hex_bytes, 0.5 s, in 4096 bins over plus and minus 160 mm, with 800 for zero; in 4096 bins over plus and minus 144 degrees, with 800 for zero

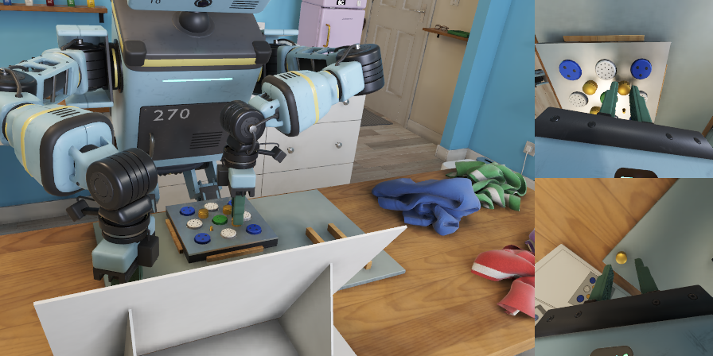R -177 495 547, -2 100 0, 15 0 99, 37. L -24 500 820, 0 100 -1, 19 -1 -98, 20. Base. Camera 557, 4 44 90, 100 -8 0

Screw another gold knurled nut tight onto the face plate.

800800800800800800AAF7FB81181D8057FF8ABE85800800800
